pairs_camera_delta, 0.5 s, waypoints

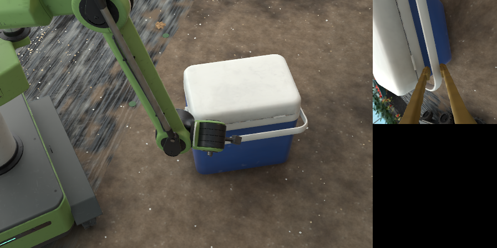R 80 58 1614, 4 10 99, 15 98 -10, 25. Camera 1540, -4 -64 -76

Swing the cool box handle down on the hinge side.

position x=+3 y=+30 z=+34 rotation rx=-15.0 ry=+2.0 rz=-0.9 grip=-3
